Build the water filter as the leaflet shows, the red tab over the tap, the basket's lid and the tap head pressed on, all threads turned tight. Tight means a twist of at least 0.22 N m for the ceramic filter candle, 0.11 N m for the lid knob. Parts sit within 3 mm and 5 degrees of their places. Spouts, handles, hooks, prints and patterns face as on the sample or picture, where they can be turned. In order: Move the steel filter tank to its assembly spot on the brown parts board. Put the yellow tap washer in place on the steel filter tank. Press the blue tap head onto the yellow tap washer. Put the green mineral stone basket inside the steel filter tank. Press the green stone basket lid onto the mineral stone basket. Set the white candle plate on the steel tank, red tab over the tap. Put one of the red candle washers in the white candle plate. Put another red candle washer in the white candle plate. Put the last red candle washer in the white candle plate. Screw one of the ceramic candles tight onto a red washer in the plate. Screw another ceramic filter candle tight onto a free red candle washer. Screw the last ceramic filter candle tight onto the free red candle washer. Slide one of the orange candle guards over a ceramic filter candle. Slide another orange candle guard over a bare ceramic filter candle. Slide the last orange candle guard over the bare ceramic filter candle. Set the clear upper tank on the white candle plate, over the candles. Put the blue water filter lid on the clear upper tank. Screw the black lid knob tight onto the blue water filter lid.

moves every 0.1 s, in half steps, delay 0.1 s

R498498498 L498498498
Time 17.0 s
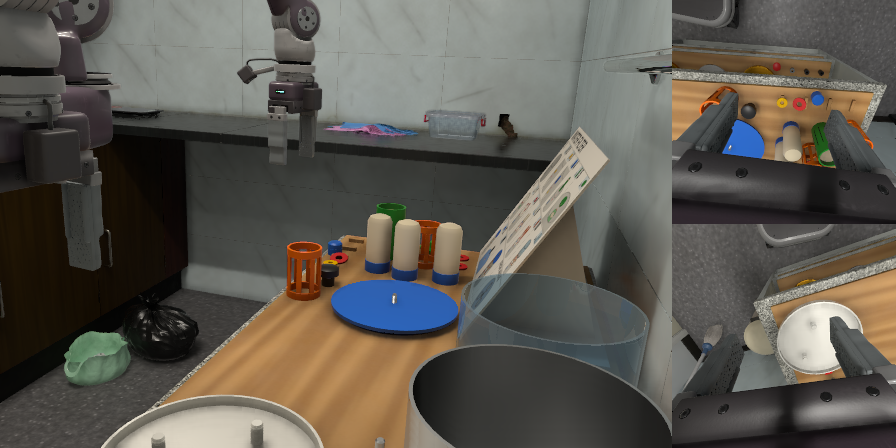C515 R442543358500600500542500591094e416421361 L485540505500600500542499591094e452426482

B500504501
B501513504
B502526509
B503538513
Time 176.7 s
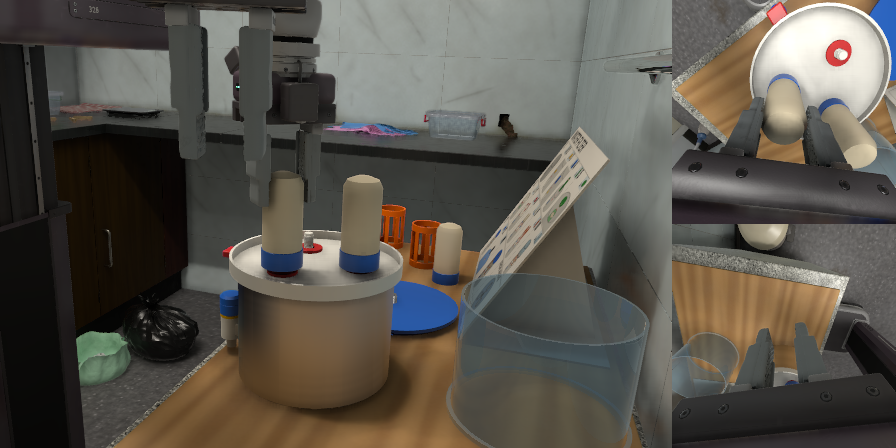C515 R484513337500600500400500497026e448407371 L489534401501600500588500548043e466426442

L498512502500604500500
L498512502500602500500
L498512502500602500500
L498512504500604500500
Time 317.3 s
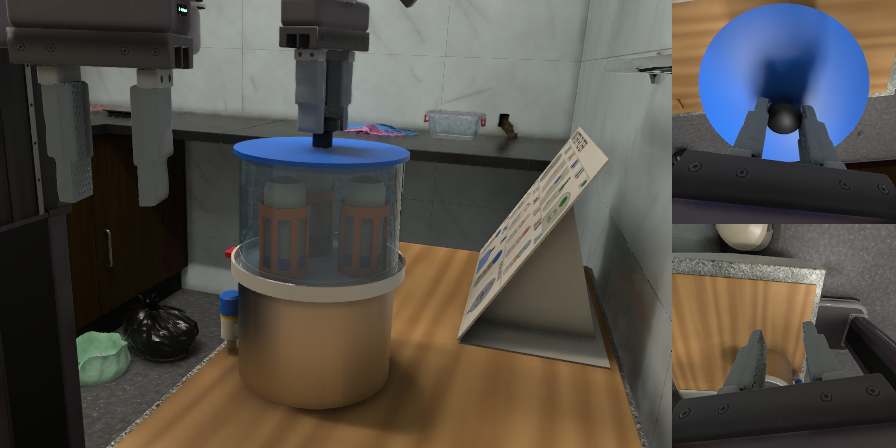C515 R465521343501600500400501506041e440406371 L499516408501600500438500422035e468415452

L498510504500508500508
hold
hold
L498494504500498500500
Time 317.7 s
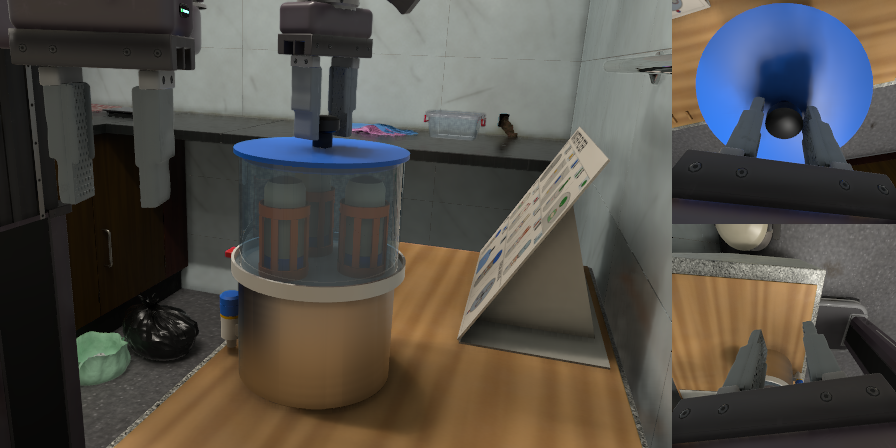C515 R465522343500600500400500506041e440406372 L499518408500600500433500426043e468415452

L498490504500484500500
L498488502500464500500
L498492502500434500500
L500498502500406498500
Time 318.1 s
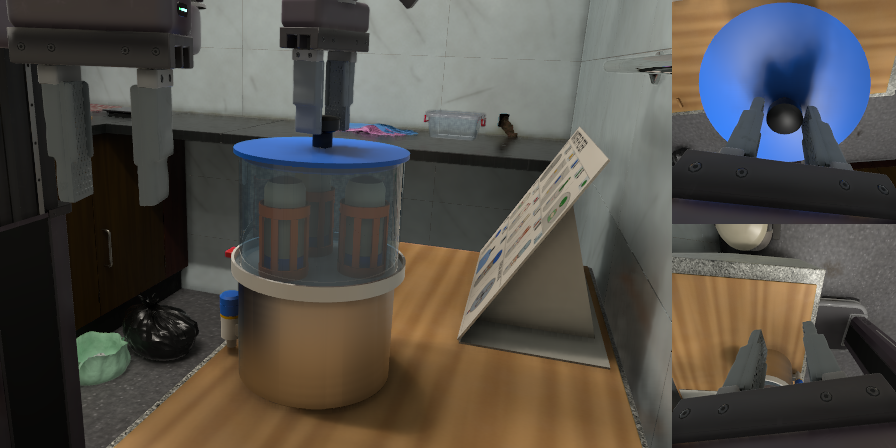C515 R465521343501600500400501506041e440406372 L499516408500600500448500414043e468415452

L500500502500392498500
L498498502500388500500
L498498504498388500500
L498498504500390500500
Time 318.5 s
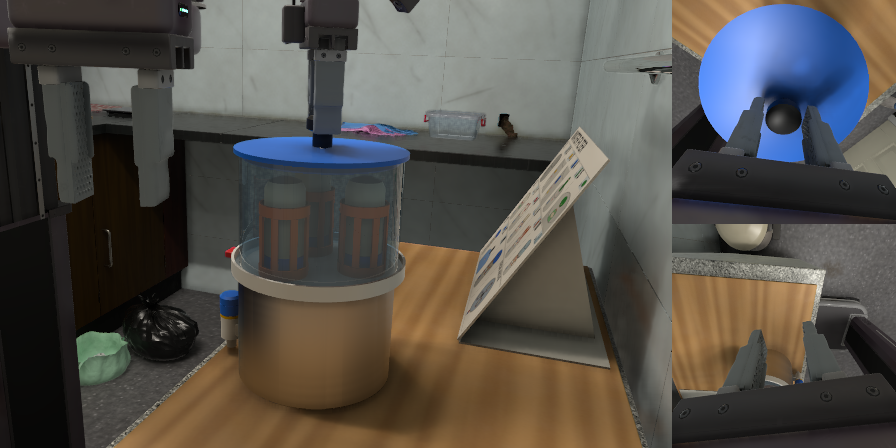C515 R465521343500600500400500506041e440406372 L499516408500600500515500401043e467414452

L498498504500390500500
L498498502500388500500
L498500502500388500500
L498500502500390500500
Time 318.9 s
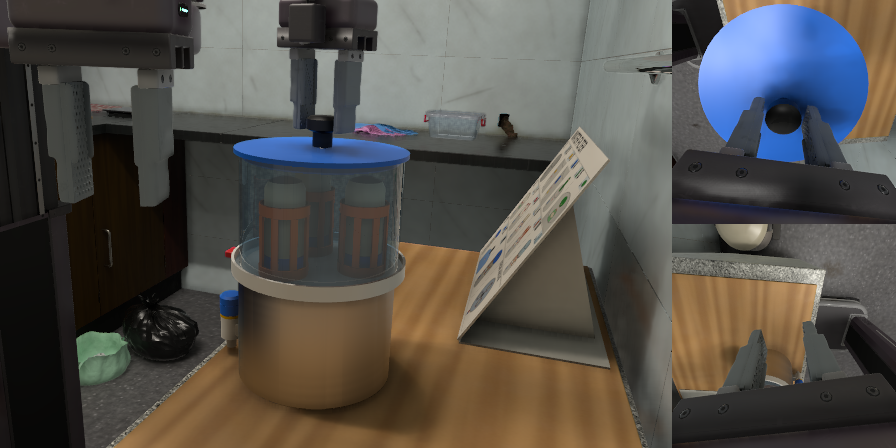C515 R465521343500600500400500505041e440406372 L499516408500600500588499453043e468414452

L498498502500390500500
L498498504500390500500
L498498504500388500500
L498498502500388500500
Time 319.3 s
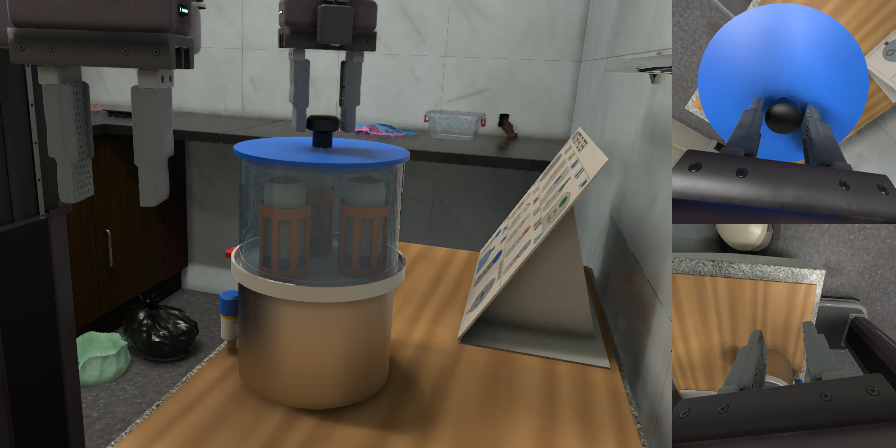C515 R465521343500600500400500506041e440406372 L499516408500600500595500532043e468414452

L498498502500390500500
L498498502500390500500
L498498504500388498500
L498498504500388498500
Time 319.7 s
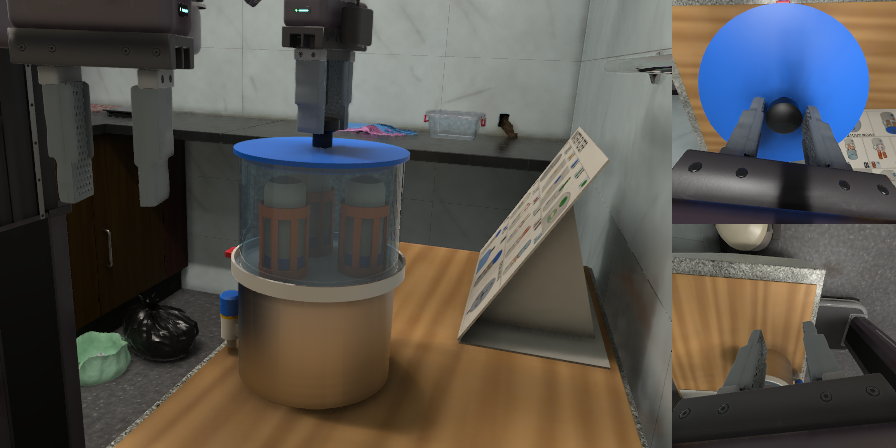C515 R465521343500600500400500506041e440406372 L499516408500600500549500587043e468414452

L498498502498390500500
L498498502498390500500
L498498504500390500500
L498498502500392500500
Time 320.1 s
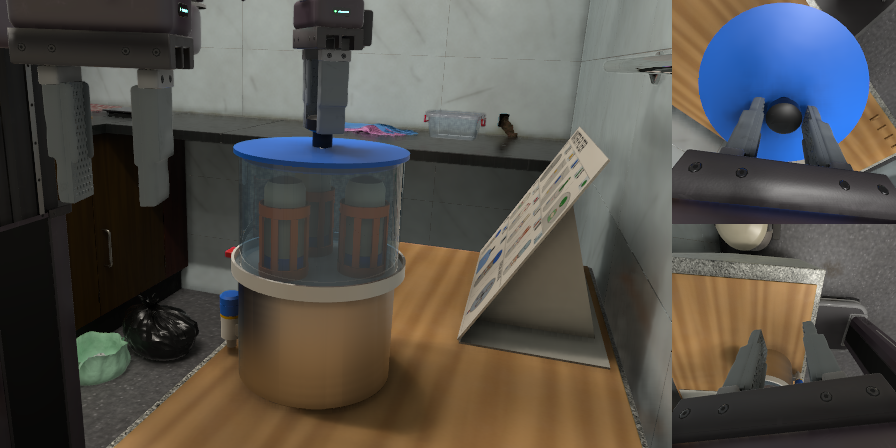C515 R465521343500600500400500506041e440406372 L499516408501600500460500592043e468414452

L500498502500412500500
L498498502500436500500
L498500504500466498500
hold
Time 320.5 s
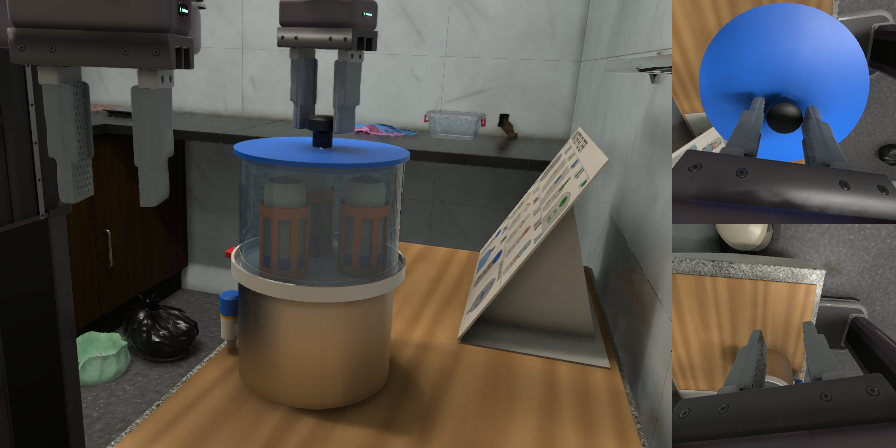C515 R465521343500600500400500506041e440406372 L499516408500600500416500554043e468414452

L498498502
L498498502498500500488
Le497518508
hold
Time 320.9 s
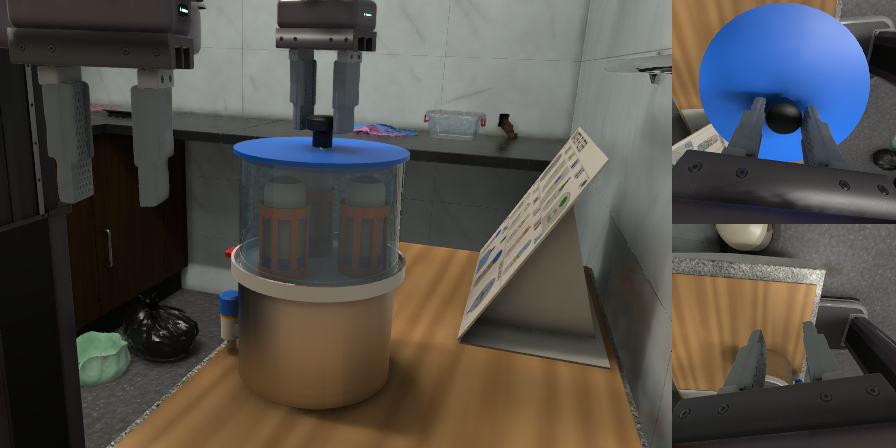C515 R465521343500600500400501506041e440406372 L499516408501600500415501553035e467414452

hold
hold
L498498502500500500495
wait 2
L498504504500516500500
L498508504500536500500
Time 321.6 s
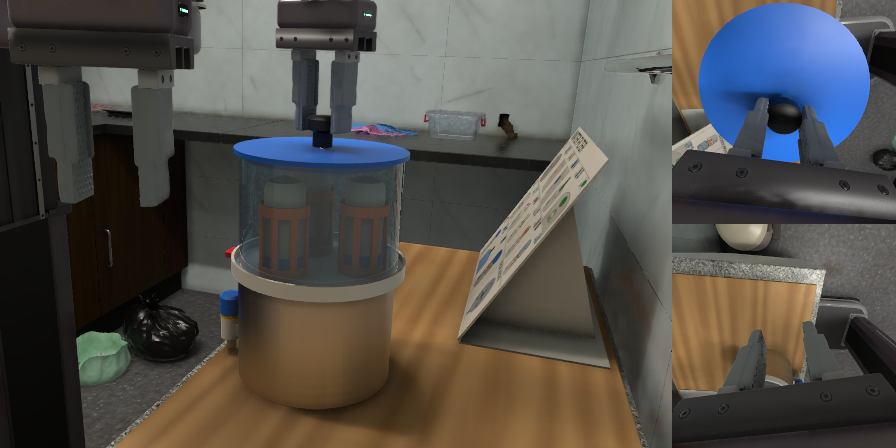C515 R465521343500600500400500505041e440406372 L499516408501600500415501553035e467414453

L500510504500566500500
L500510504500592500500
L498510504500604500500
L498510504500608500500
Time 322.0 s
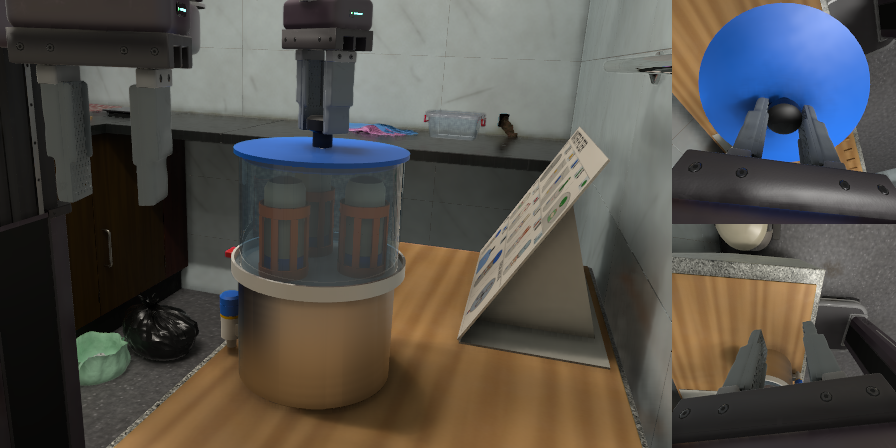C515 R465521343501600500400501506041e440406372 L499516408501600499447501585035e468415452

L498510504502608500500
L498510504502608500500
L498510504500608500500
L498510504500608500500
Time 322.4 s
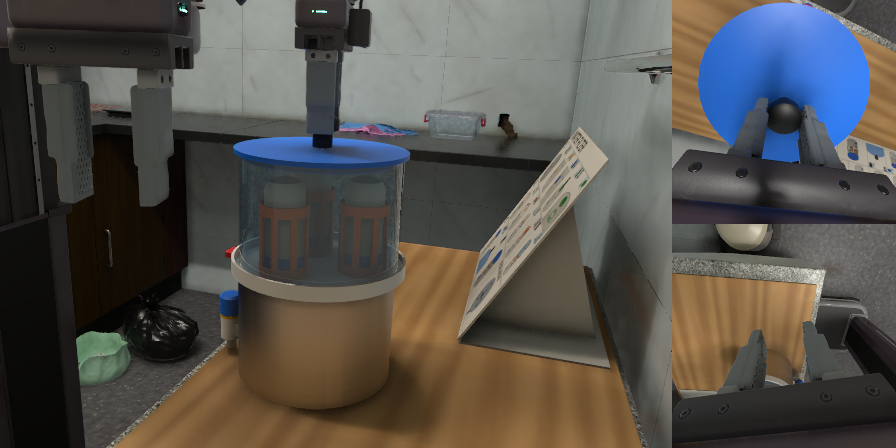C515 R465521343501600500400501506041e440406372 L499516408501600500513500599035e468415452

L498510504502608500500
L498510504502608500500
L498510504500608500500
L498510504500608500500
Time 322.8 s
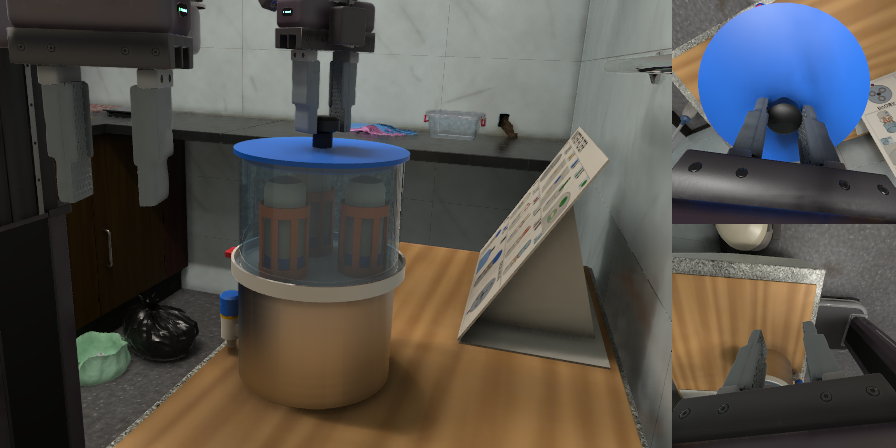C515 R465521343501600500400501505041e440406372 L499516408501600499585500552035e468415452

L498510504502608500500
L500510504500608500500
L500510504500608500500
L500510504500608500500
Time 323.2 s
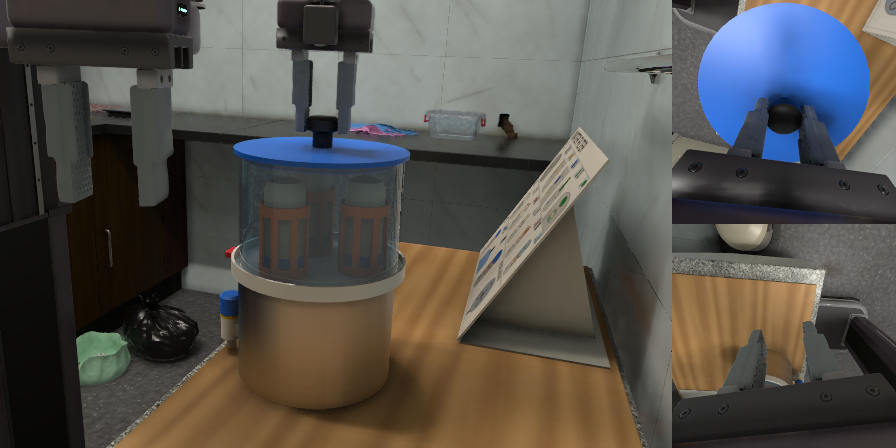C515 R465521343501600500400501505041e440406371 L499516408500600499597500476035e468415452

L500508504500608500500
L500508504500608500500
L500508504500610500500
L500508504500610498500
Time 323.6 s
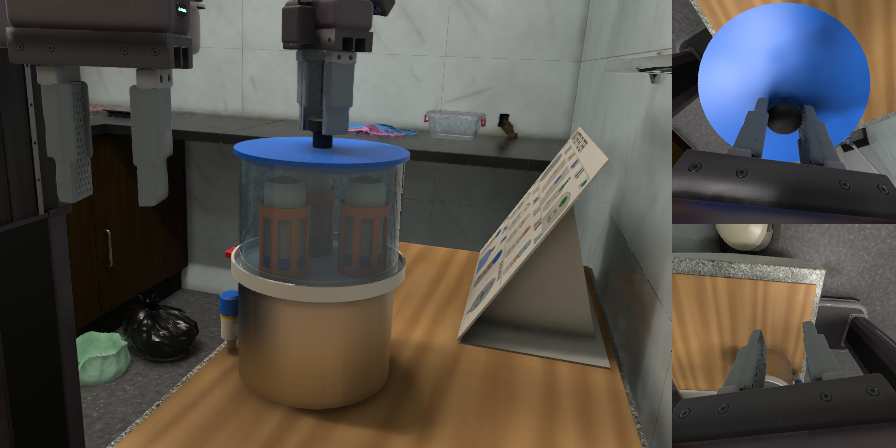C515 R465521343501600500400501506041e440406372 L499516408500600500551500414035e468415452

L500508504500608498500
L500508504500606500500
L500508504500604500500
L500508504500594500500
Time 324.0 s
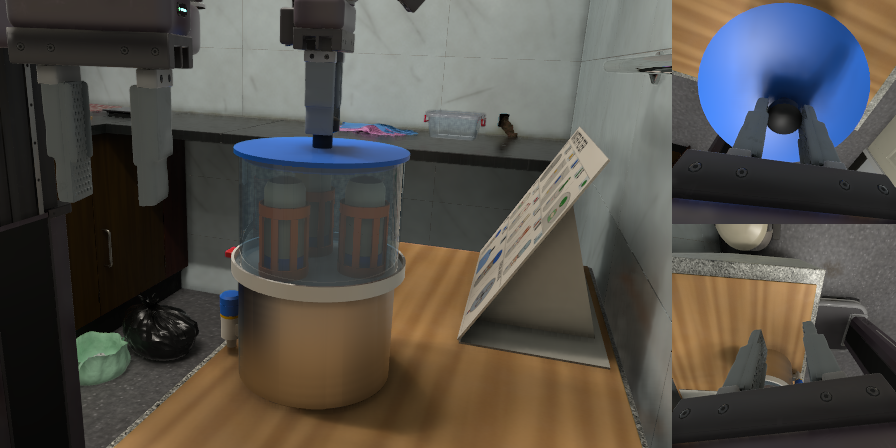C515 R465521343501600500400501506041e440406372 L499516408500600500474500403035e468415452

L498508504500560500500
L498508504500526500510
L498508504500508500508
hold
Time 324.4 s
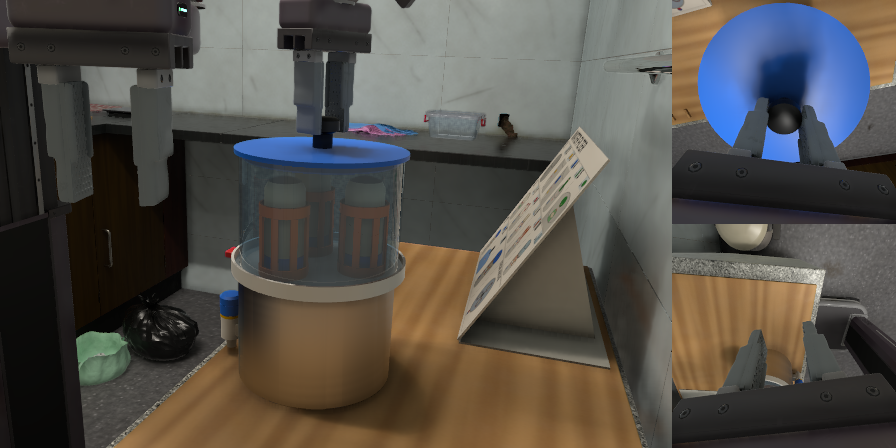C515 R465521343501600500400501505041e440406372 L499516408501600500434500425037e468415452

hold
L498496502500498500500
L498492502500486500500
L498488504500466500500
